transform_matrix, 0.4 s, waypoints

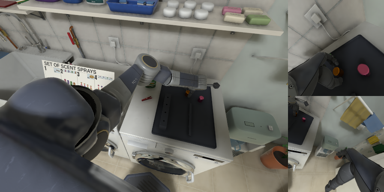R 344 -343 255, 0 0 -100, 100 0 0, 96, tips 15 -12 123, 21 106 124, 4 106 125, -13 107 122, -28 104 102. L 690 153 36, 0 0 -100, -85 -53 0, 42, tips 15 -18 125, 24 -75 125, 6 -75 125, -10 -40 66, -21 -39 59. Base. Head 39 52. Camera 92 46 677, 48 39 -79, 63 -78 0
right matrix: 0.000 1.000 -0.002 0.344 1.000 0.000 0.001 -0.343 0.001 -0.002 -1.000 0.255; gripper: 0.096; thumb: 0.015 -0.012 0.123; index: 0.021 0.106 0.124; middle: 0.004 0.106 0.125; ring: -0.013 0.107 0.122; little: -0.028 0.104 0.102
left matrix: 0.526 -0.850 0.004 0.690 -0.850 -0.527 -0.002 0.153 0.004 -0.003 -1.000 0.036; gripper: 0.042; thumb: 0.015 -0.018 0.125; index: 0.024 -0.075 0.125; middle: 0.006 -0.075 0.125; ring: -0.010 -0.040 0.066; little: -0.021 -0.039 0.059
base: 0.000 0.000 0.000
head: 0.681 0.906

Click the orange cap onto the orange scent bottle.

right matrix: 0.000 1.000 -0.003 0.344 1.000 0.000 0.000 -0.343 0.000 -0.003 -1.000 0.255
left matrix: 0.527 -0.850 0.004 0.689 -0.850 -0.527 -0.001 0.154 0.003 -0.003 -1.000 0.037; gripper: 0.040; thumb: 0.015 -0.022 0.125; index: 0.024 -0.073 0.125; middle: 0.006 -0.073 0.125; little: -0.021 -0.039 0.060
